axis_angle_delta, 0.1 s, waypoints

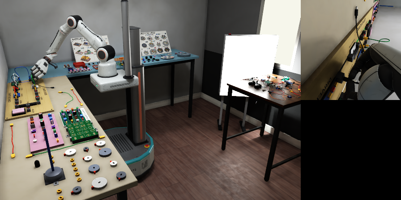R 623 -322 900, 83 -3 -56, -1 100 -7, 0, tips 24 52 154, 26 79 157, 9 62 98, -14 58 87, -31 56 79. Base. Camera 624 1873 1516, -42 -82 -39, -89 46 -2

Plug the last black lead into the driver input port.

position: 0.0 0.1 0.2; rotation: -0.05 1.00 -0.03 2.3; thumb: 0.1 1.0 -0.4; index: 0.2 -0.9 -0.5; middle: 0.0 0.0 -0.1; ring: 0.0 0.0 -0.1; little: 0.1 0.1 -0.1
base: 0.0 -0.1 0.0
